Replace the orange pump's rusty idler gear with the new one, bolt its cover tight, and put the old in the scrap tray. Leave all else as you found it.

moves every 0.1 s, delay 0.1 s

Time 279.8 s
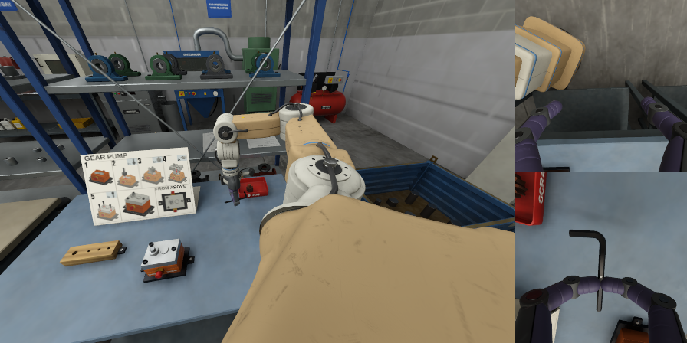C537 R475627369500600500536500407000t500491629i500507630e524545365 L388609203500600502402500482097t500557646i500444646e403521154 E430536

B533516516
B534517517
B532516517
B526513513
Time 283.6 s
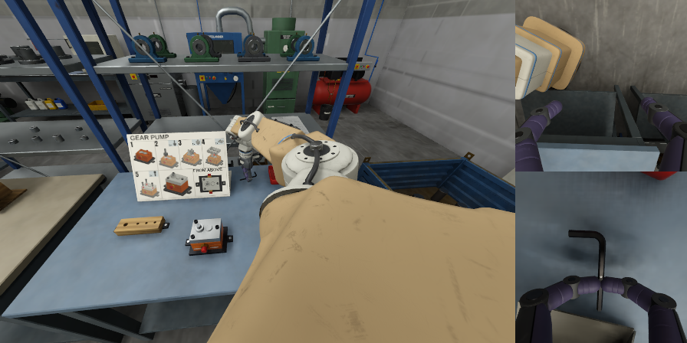C540 R486652411500600498537499407000t500491629i500507630e500562359 L389608204500600502402500482097t500557646i500444646e406519154 E430540

R501503498
hold
hold
hold
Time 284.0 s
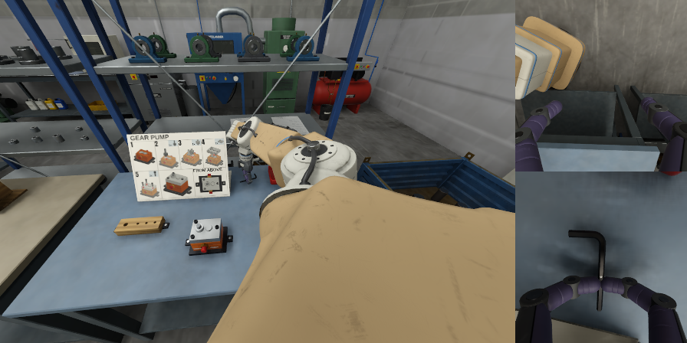C540 R486654411500600500537500407000t500491629i500507630e499562359 L389608204500600502402500482097t500557646i500444646e405519154 E430540

hold
hold
R501497497
R501497496
hold
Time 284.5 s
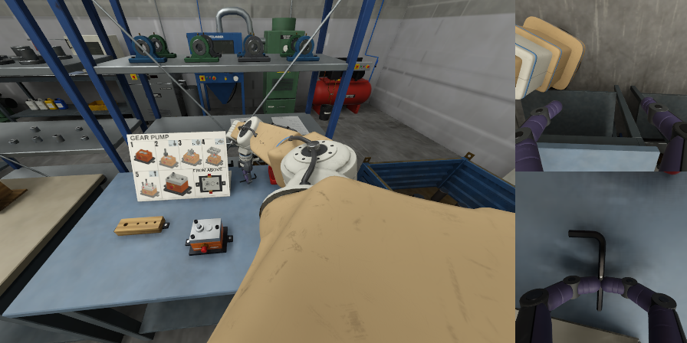C540 R486654411500600500537500407000t500491629i500507630e500562360 L389608204500600502402500482097t500557646i500444646e405519154 E430540

R501497496
hold
hold
hold
